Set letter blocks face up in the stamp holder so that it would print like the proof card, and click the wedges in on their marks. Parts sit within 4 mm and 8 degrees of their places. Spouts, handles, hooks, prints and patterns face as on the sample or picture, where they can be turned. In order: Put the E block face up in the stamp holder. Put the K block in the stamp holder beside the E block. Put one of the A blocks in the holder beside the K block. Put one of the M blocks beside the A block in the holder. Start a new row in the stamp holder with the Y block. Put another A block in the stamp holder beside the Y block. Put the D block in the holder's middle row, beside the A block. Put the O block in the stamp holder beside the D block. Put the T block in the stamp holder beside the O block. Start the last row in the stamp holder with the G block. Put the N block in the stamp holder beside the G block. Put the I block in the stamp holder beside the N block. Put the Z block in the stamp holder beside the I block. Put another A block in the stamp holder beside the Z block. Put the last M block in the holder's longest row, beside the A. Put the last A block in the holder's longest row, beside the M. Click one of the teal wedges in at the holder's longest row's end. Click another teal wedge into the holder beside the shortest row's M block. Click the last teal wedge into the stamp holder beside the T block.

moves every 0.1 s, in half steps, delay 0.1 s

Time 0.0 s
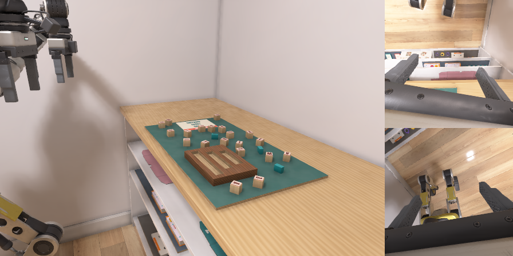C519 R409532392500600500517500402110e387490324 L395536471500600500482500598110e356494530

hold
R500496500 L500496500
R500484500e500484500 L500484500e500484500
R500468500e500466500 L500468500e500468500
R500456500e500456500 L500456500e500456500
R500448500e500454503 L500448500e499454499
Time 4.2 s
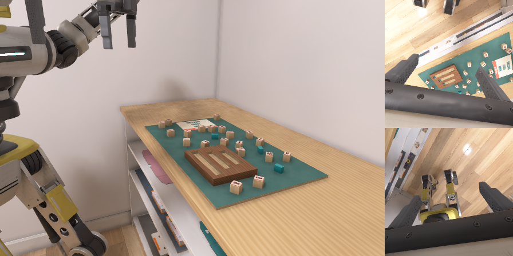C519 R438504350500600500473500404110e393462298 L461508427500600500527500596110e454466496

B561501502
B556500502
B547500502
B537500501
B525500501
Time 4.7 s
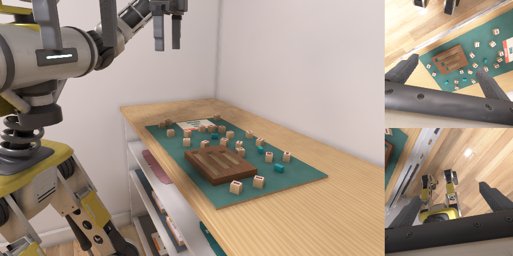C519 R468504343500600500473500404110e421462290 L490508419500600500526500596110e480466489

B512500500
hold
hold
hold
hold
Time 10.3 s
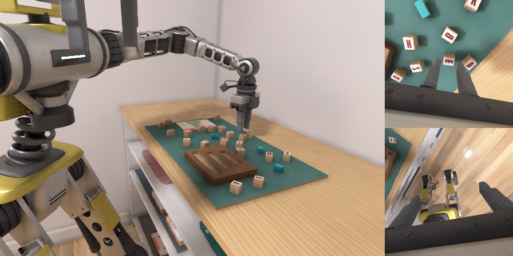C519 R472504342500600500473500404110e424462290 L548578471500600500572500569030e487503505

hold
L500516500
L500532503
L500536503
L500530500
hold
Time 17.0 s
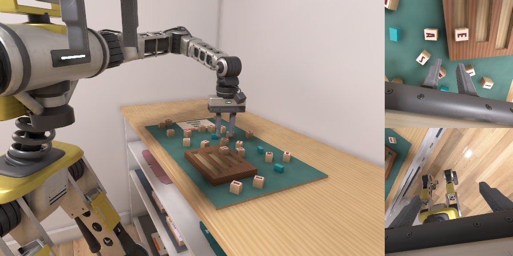C519 R472504342500600500473500404110e424462290 L528575455500600499400500506030e483505509

L510500625501586499500
L510500625501588499500
L510504616503584500500
L508510602501574501500
L506512577501556501500
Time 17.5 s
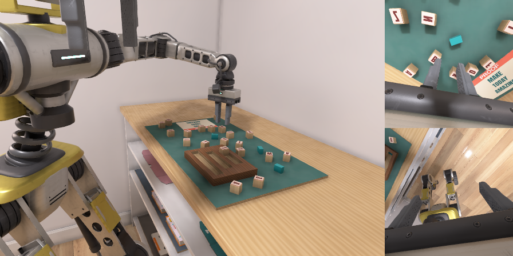C519 R472504342500600500473500404110e424462290 L531577488500600500435500576030e468510519

L504512545500532500500
L502508520501516499500
hold
hold
hold
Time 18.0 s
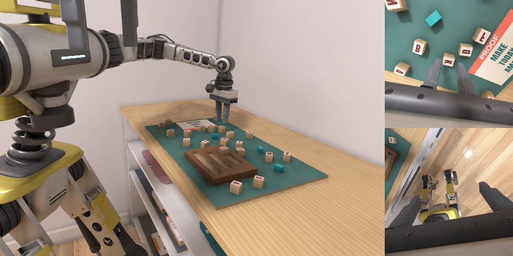C519 R472504342500600500473500404110e424462290 L531578493500600500444500583030e466510520

L501518499
L500534497
L499536499
L500528500
L500516500
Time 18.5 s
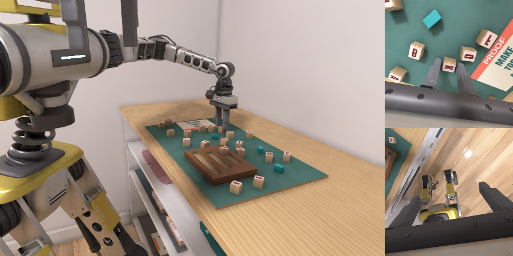C519 R472504342500600500473500404110e424462290 L531585492500600500444500583030e467511519

L500506500
hold
hold
L500500500500500500470
hold
hold
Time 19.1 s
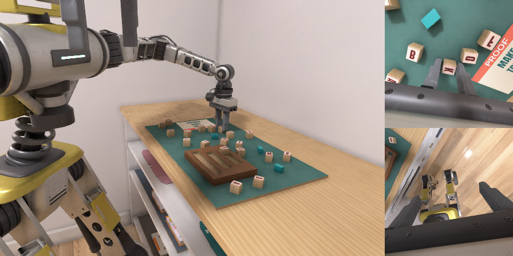C519 R472504342500600500473500404110e424462290 L531586492500600500444500583023e467511519

hold
L500498500
L500490500
L500478500
L500466500
L500458497500498500500
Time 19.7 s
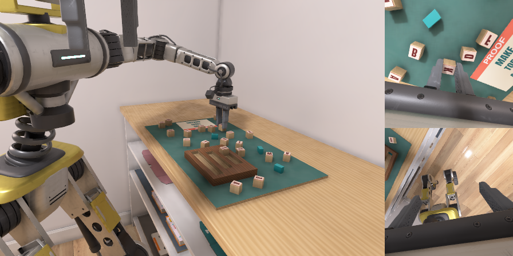C519 R472504342500600500473500404110e424462290 L531580492500600500444500583023e466511520

L499456487499490501500
L500460470500480500500
Re500500500 L498474439500464500500e523484489
L497486409500446500500
L498494392500432500500
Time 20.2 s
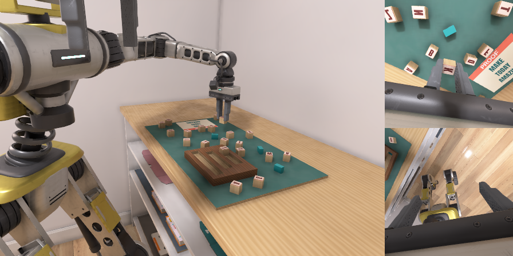C519 R472504342500600500473500404110e424462290 L531573480501600500424500565023e470508518

L495500384499426501500
L495500381499424501500
L497500380500424500500
L497502380499424499500e568478439
L494500382499424499500e567478429
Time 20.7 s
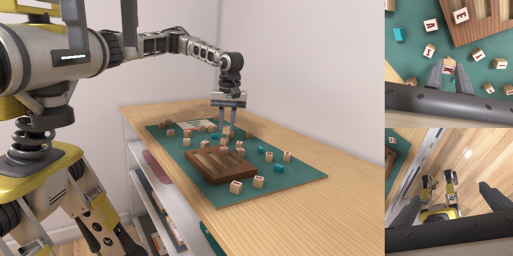C519 R472504342500600500473500404110e424462290 L530573445500600500400500495023e488502504

L495502395499430499500e557484433
L496508411499442501500e549490435
L499510441499462501500
L500506470499480499500
L499502490499492499500
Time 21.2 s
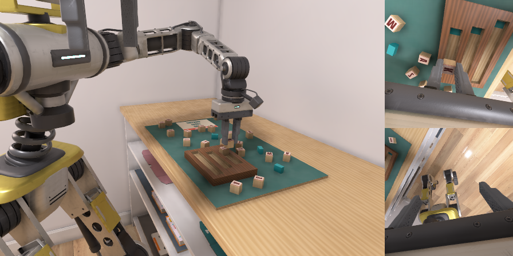C519 R472504341500600500473500404110e424462290 L529574428500600500409500459023e499500491

hold
hold
L500514503
L498526504
L498532504
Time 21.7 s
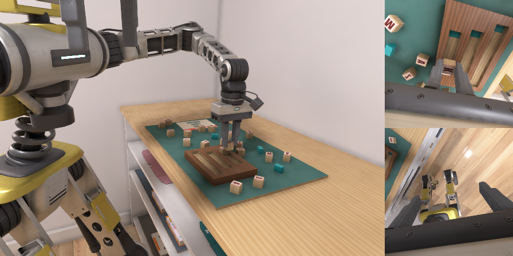C519 R472504342500600500473500404110e424462290 L529577428500600500409500458023e500501491

L499530501
L499526501
L500516503
L500508503
hold
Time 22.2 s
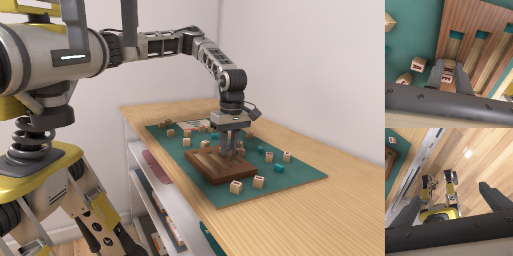C519 R472504342500600500473500404110e424462290 L529583429500600500409500458023e500503490

hold
L500502500500500500510
L500502500500500500507
hold
hold
L500494500
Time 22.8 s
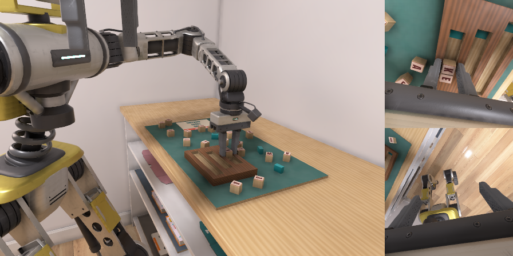C519 R472504342500600500473500404110e424462290 L529583429500600500409500458030e500503490

L500486500
L500476500
L500470500500498500500
L501472501500484500500
L504480504500464500500
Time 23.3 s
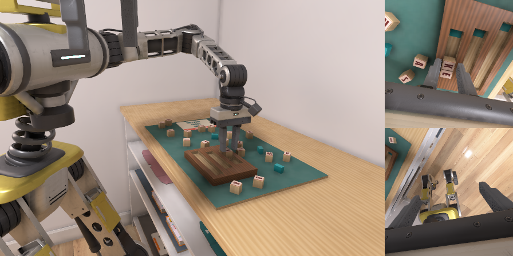C519 R472504342500600500473500404110e424462290 L529578429500600500410500457030e499501491

L508490509500438500500e496488504
L514496512500414500500
L514500512500400500500
L515502513500394500500
L515500513500390500500
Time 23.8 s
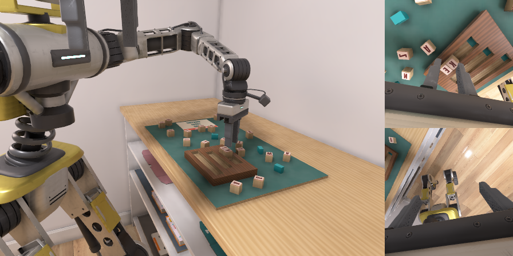C519 R472504342500600500473500404110e424462290 L532576432500600500469500405030e498500492

L514500515500390500500e497494503
L514500515500392500500e497494503
L515500513500392500500e499496501
L515500513500390500500e499498501
L515500513500390500500e499496501
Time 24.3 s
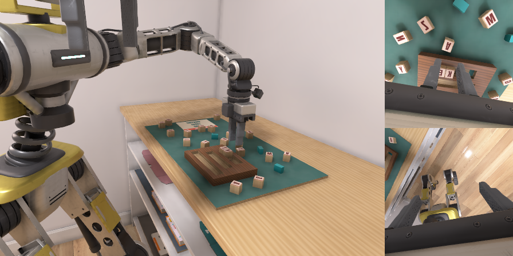C519 R472504342500600500473500404110e424462290 L536576435500600500556500417030e498499493

L514500512500392500500e499498501
L515500513500392500500e499498501
L512504513500398500500e499498501
L511508512500408500500
L508510509500430500500
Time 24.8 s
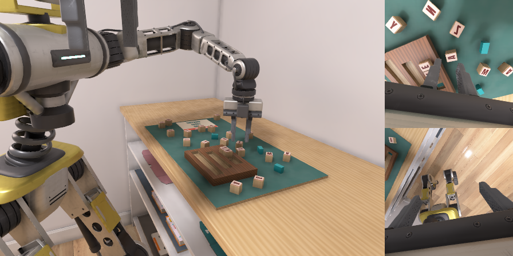C519 R472504342500600500473500404110e424462290 L540576439500600500600500508030e497499493

L507512504500460500500
L503510503500482500500
L500504500
hold
hold
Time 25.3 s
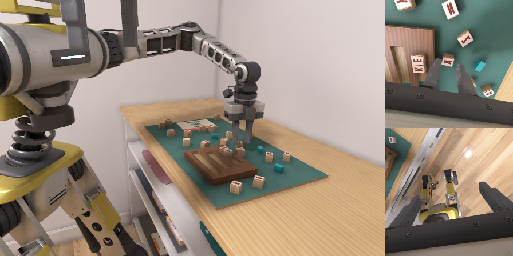C519 R472504342500600500473500404110e424462290 L540578440500600500596500527030e498500493

hold
L500516500
L499532501
L499536501
L500528500500502500500
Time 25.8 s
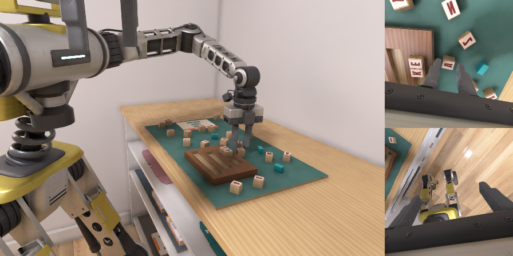C519 R472504342500600500473500404110e424462290 L540584440500600500596500527030e498502493

L500516500
hold
hold
hold
L500498500500500500470
hold
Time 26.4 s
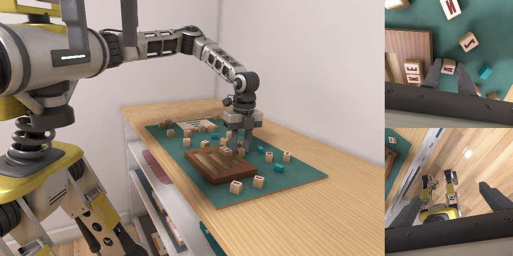C519 R472504342500600500473500404110e424462290 L540585440500600500597500526026e499503492

L500500500
hold
L500496500
L500486500
L500472500
L500460500
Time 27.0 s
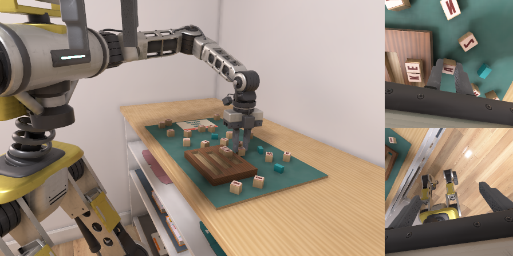C519 R472504342500600500473500404110e424462290 L540583440500600500597500526023e498502493

L499456499500506500500
L499458496500518500500
L495468491501542501500e497484500
L492480486501572501500e503486492
L491492481500594500500
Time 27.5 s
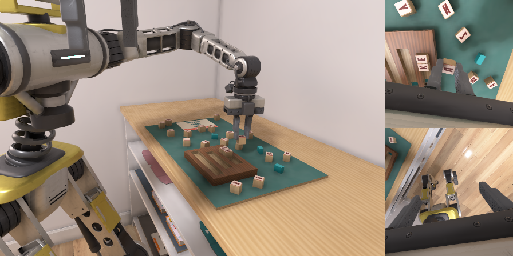C519 R472504342500600500474500404110e424462290 L539573438500600500600500504023e497498493

L489498480500608500500
L489500480500614500500
L489500480500614500500
L488500478500614500500e504500493
L488500478500614500500e506496489
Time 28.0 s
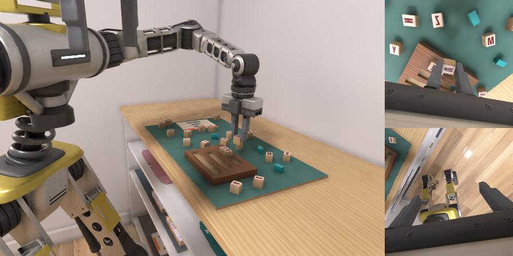C519 R472504342500600500473500404110e424462290 L536573433500600500556500417023e499499491

L488500478500614500500e507500488
L488500478499614501500e506504492
L489500480499616501500e506504492
L489500480500616500500e507502488
L489504480500608500500e507502488
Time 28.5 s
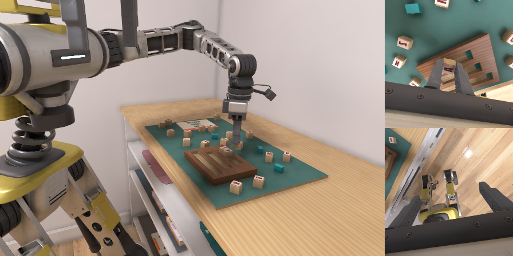C519 R472504342500600500474500404110e424462290 L533572427500600500446500416023e501499488

L491506481500594500500
L493508487500572500500
L496508493500544500500
L497506497500520500500
hold
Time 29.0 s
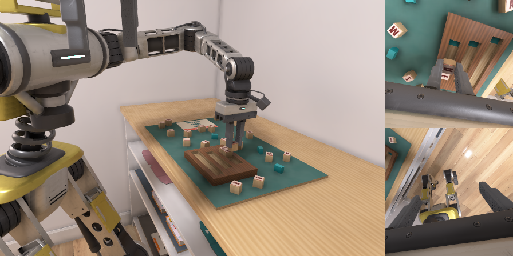C519 R472504342500600500473500404110e424462290 L532574424500600501409500458023e502500486

hold
L500500500
hold
L500506500500502500500
L499518501
L497528503500502500500
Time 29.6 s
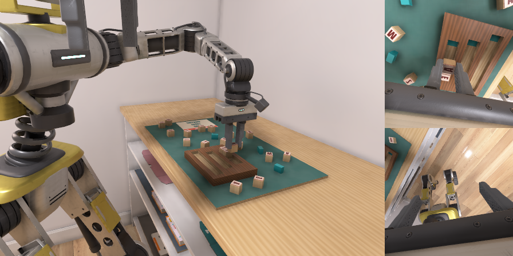C519 R472504342500600500473500404110e424462290 L531577424500600501409500459023e502501486

L499532501
L499528501
L499520501
L500510503
hold
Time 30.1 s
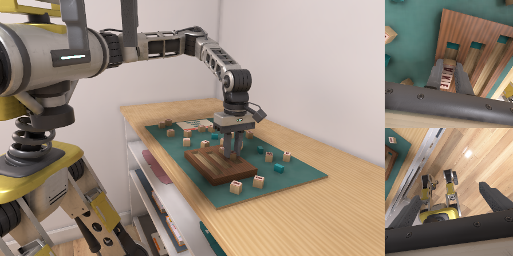C519 R472504342500600500473500404110e424462290 L531582424500600501409500459023e503504486

L500502500
hold
hold
L500500500499500501510
L500500500499500501507
hold
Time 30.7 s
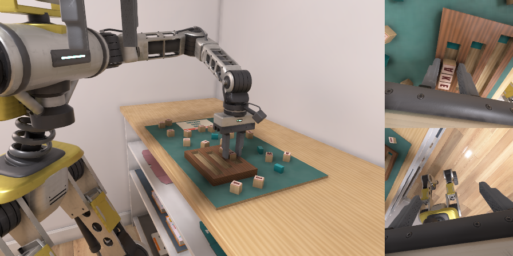C519 R472504342500600500473500404110e424462290 L531582424499600500409499459030e502504486

hold
L500496500
L500488500
L500476500
L503470500501498499500
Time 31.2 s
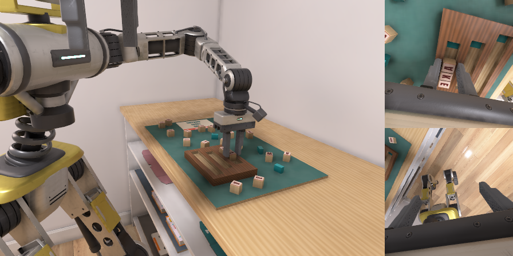C519 R472504342500600500473500404110e424462290 L531580424499600500409499459030e502503487

L520472503501484499500
L544482508500464500500
L570492514500442500500e509494480
L594498519500420500500
L604502520500412500500
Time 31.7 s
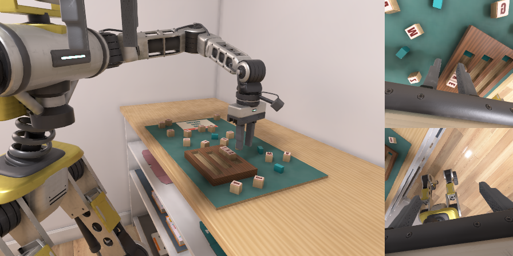C519 R472504341500600500473500404110e424462290 L548576428500600500440500420030e504501483

L598508520500418500500
L575512515499438499500
L544512508500464497500
L520510503501484499500
hold
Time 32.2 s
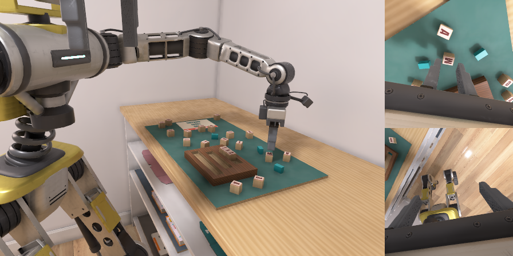C519 R472504342500600500474500404110e424462290 L562578431500600500475500403030e508505475

hold
hold
hold
L500514500
L499530501
L499536501
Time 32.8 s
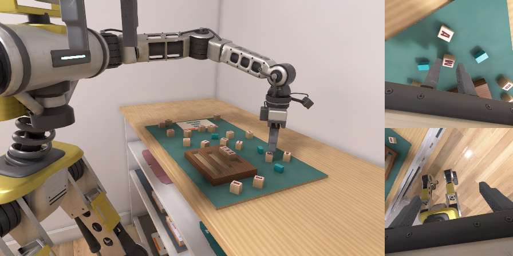C519 R472504342500600500473500404110e424462290 L562581431500600500475500403030e508507474

L500528500
L500516500
L500506500
hold
hold
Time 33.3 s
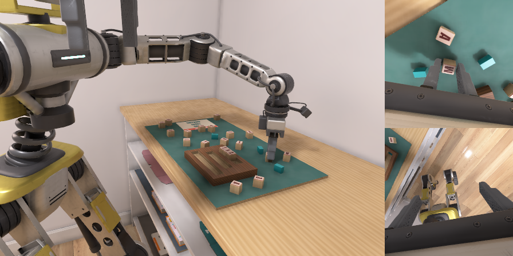C519 R472504342500600500473500404110e424462290 L562585431500600500475500403030e508509474

L500500500500498500470
hold
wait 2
L500498500
L500490500
L500478500
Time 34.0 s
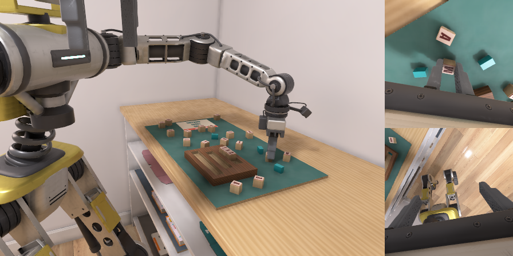C519 R472504342500600500473500404110e424462290 L562585431500600500476500403023e508508474

L500466500
L497458500500504500500
L483456494500514500500
L467460485500530500500
L436472472500560500500e486474526
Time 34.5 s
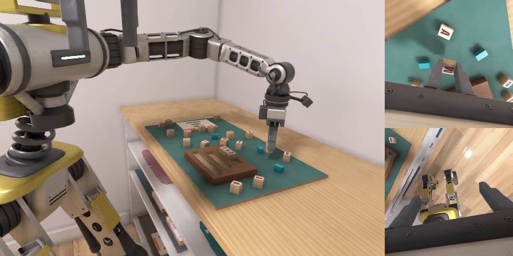C519 R472504342500600500473500404110e424462290 L559575430500600500469500405023e507503477

L406486462500586500500e485478531
L395500458499594501500e488488525
L405506463500586503500
L436510475500560503500
L467508485500532500500
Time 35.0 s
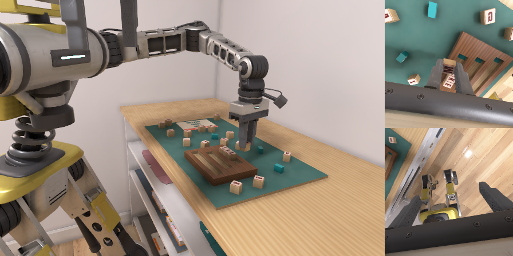C519 R472504342500600500473500404110e424462290 L536573420500600500413500451023e504500482

L486506494500512500500
hold
hold
hold
L500512500
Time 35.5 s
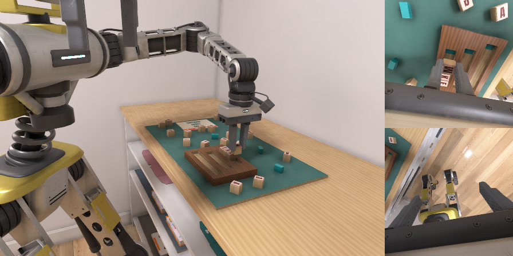C519 R472504342500600500473500404110e424462290 L533574419500600500409500459023e504500482

L499526501
L499532501
L499532501
L499524501
L498516504
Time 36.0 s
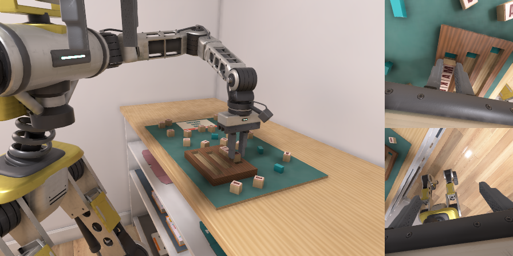C519 R472504342500600500473500404110e424462290 L533582420500600500409500458023e505504482

L499508501
hold
hold
L500502500499500501510
L500502500499500501507
hold
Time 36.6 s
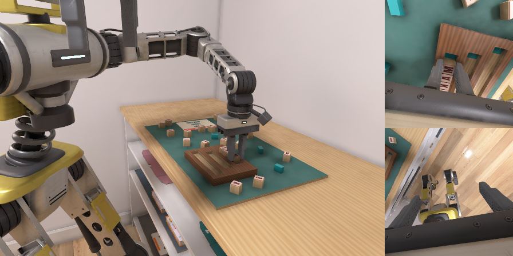C519 R472504342500600500473500404110e424462290 L533583420500600500409500458030e505504482

hold
L500494500
L500486500
L499476501
L498470504
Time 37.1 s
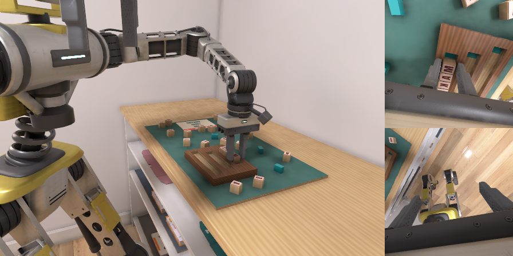C519 R472504342500600500473500404110e424462290 L533580420500600500409500458030e504503483

L489474521500496500500
L474482546500488500500
L457492576500480500500
L442498601500472500500e430498598
L436504610500470500500
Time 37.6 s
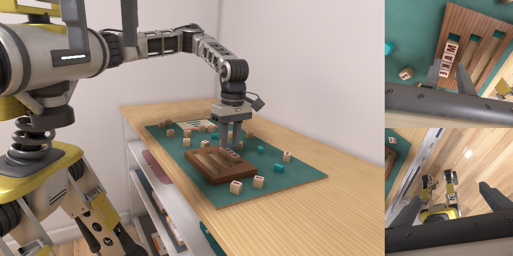C519 R472504342500600500473500404110e424462290 L524576435500600499416500446030e494502498

L442508601501472501500
L455512578501480501500
L473512547501488501500
L488510519
L497504506
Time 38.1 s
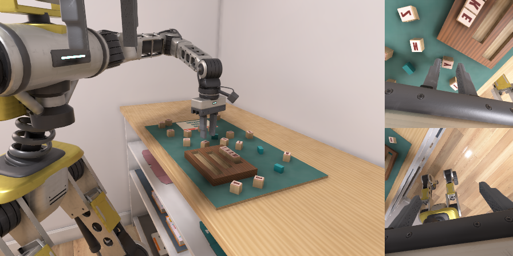C519 R472504342500600500473500404110e424462290 L514578452500600500425500433030e478506513

hold
hold
L500500500
L500510500
L499524501500498500500
L499532501
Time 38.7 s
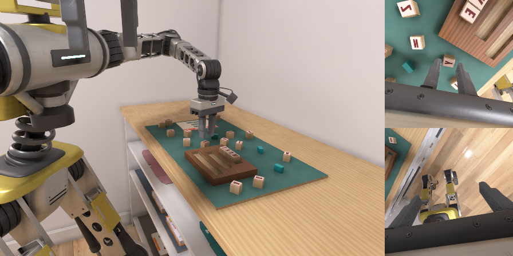C519 R472504342500600500473500404110e424462290 L514580453500600500425500433030e479507513

L500532500
L499524499
hold
hold
hold
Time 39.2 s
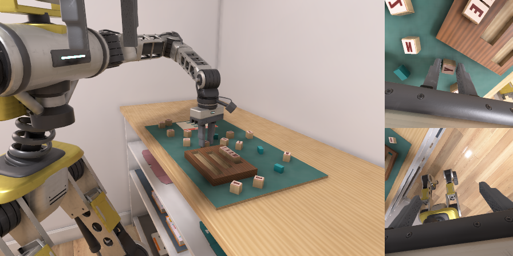C519 R472504342500600500473500404110e424462290 L513585453500600500426500433030e480508512

L500500500500500500470
hold
hold
hold
L500494500
L500486500
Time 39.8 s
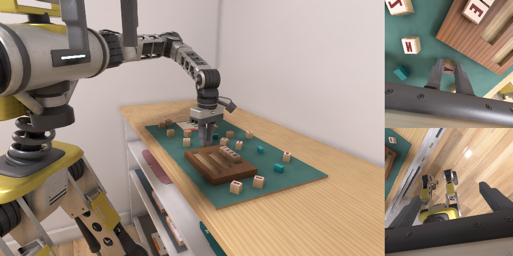C519 R472504342500600500473500404110e424462290 L513585453500600500426500433023e480508512

L500474500
L500462500
L502454493500502500500
L503456483500508500500
L507466461500516500500
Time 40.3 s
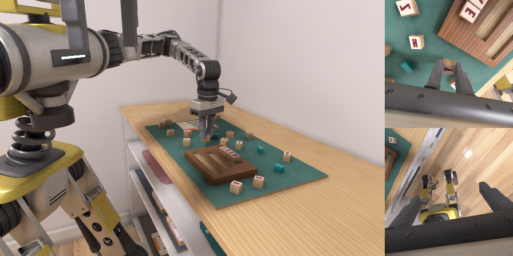C519 R472504342500600500473500404110e424462290 L514575451500600500424500435023e479506513

L511482435500526500500e554474455
L511494421500530500500e566474438
L511504421500530500500e561480437
L508508438500524500500
L505508462499516499500
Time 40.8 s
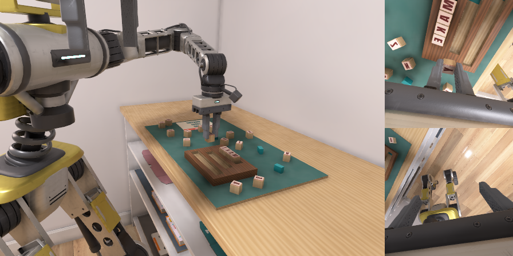C519 R472504341500600500473500404110e424462290 L516573434500600500411500454023e494500498

L503506483
hold
hold
hold
L499512501500502500500
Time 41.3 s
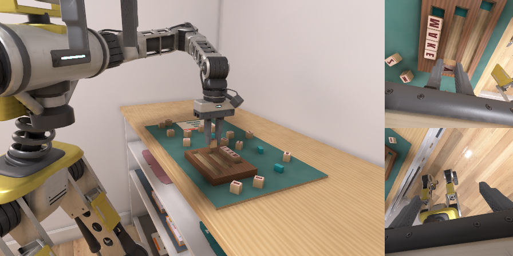C519 R472504342500600500473500404110e424462290 L517574431500600500409500458023e495501497

L499524501
L499532501
L499530501
L499524501
L500518503
